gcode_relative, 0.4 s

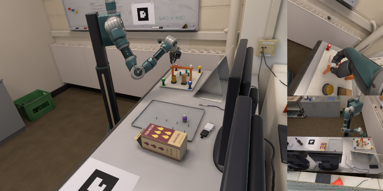R 470 -75 901, -13 14 -98, 65 76 2, 12, tips 15 34 124, 23 61 125, 6 60 125, -10 42 56, -22 41 51. Base. Camera 174 -1490 1420, 2 87 -49, 99 -8 -10

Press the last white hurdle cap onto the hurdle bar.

G91 G1 X0.9 Y0.3 Z-2.1 A0.0 B0.0 C0.0 S0.0
